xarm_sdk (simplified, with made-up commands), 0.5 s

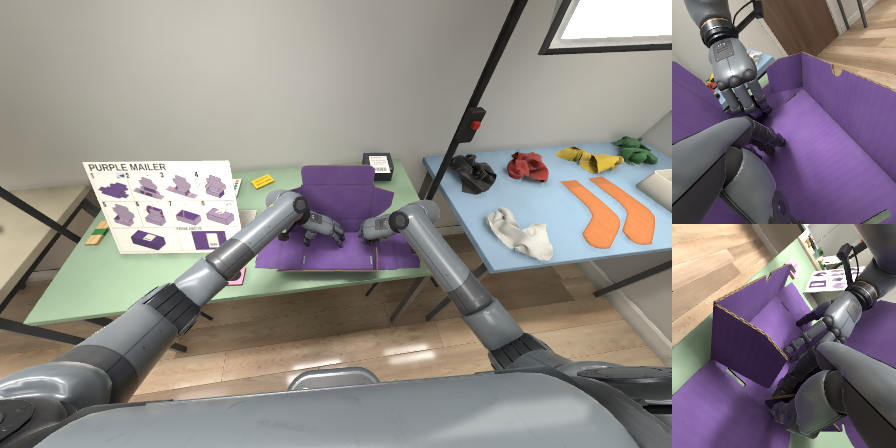R 535 -154 33, 29 -4 -96, 13 99 0, 0, tips 17 40 122, 24 54 124, 6 56 123, -13 56 121. L 547 7 17, 2 -3 -100, 2 100 -3, 96, tips 17 9 122, 29 -106 123, 6 -107 125, -18 -107 121. Base. Head -4 52. Camera 119 -3 663, 62 -5 -79, -7 -100 0
right.set_servo_cartesian([534.5, -153.9, 32.7, -180.0, 17.2, 172.6])
right.set_gripper_position(0)
right.move_thumb(16.7, 40.1, 122.5)
right.move_index(24.2, 54.4, 123.6)
right.move_middle(5.6, 55.7, 123.4)
right.move_ring(-13.4, 56.2, 120.9)
left.set_servo_cartesian([546.9, 7.2, 16.9, -178.5, 1.2, 178.6])
left.set_gripper_position(850)
left.move_thumb(17.3, 9.4, 121.6)
left.move_index(29.1, -106.0, 123.5)
left.move_middle(5.6, -107.4, 125.0)
left.move_ring(-18.0, -107.0, 121.0)
base.move(0.0, 0.0, 0.0)
head.move(-4.1, 52.0)

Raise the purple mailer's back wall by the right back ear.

right.set_servo_cartesian([535.7, -154.7, 20.7, -179.8, 16.7, 172.8])
right.move_thumb(22.9, 67.1, 108.5)
right.move_index(23.2, 38.5, 116.6)
right.move_middle(5.6, 47.6, 120.4)
right.move_ring(-13.4, 52.0, 118.9)
left.set_servo_cartesian([544.7, 9.5, -4.6, -182.0, -0.3, 178.9])
left.move_thumb(18.2, 8.0, 121.8)
left.move_middle(5.6, -104.0, 127.1)
